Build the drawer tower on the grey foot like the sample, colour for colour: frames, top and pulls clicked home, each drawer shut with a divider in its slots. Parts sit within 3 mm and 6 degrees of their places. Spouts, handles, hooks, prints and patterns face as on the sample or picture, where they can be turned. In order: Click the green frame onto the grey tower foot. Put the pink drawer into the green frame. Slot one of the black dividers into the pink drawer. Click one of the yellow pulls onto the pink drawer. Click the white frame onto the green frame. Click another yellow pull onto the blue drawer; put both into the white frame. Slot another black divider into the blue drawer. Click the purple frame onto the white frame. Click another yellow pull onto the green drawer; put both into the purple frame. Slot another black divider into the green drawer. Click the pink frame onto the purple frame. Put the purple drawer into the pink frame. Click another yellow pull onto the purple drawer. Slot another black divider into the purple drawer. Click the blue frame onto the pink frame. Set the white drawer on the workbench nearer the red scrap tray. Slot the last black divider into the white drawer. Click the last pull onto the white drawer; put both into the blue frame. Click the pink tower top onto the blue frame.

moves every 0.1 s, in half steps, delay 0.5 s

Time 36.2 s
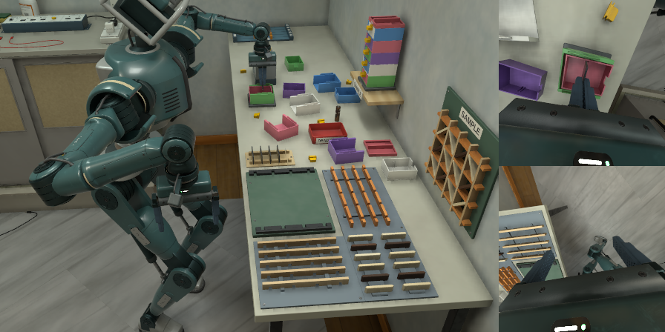C535 R463679446499600500402500483110e394651452 L512717701500600491400500496001e439652716

L499506506
L499504506504500500500
L501506503512500499500
L501510498513500500500
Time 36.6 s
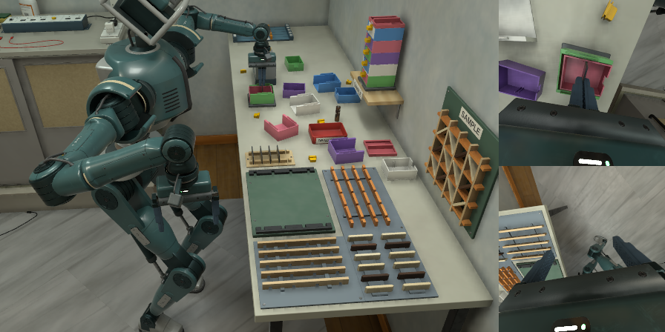C535 R463679446499600500402500483110e394651452 L511718701499600492400499497001e439652716

L500512500509500500500
L500512500506500501500
L500512500
L500512500
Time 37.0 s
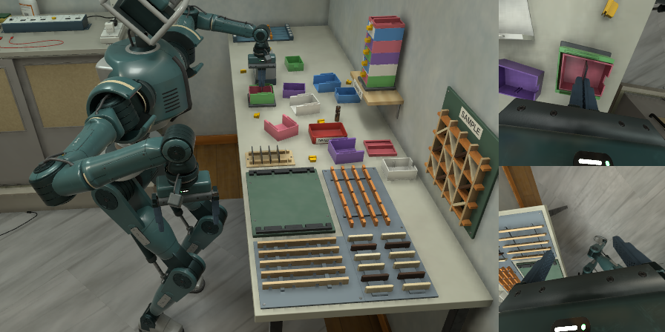C535 R463679446500600500402500483110e394651452 L511719701499600495400499497001e439651716

L500508500
hold
hold
L500506500
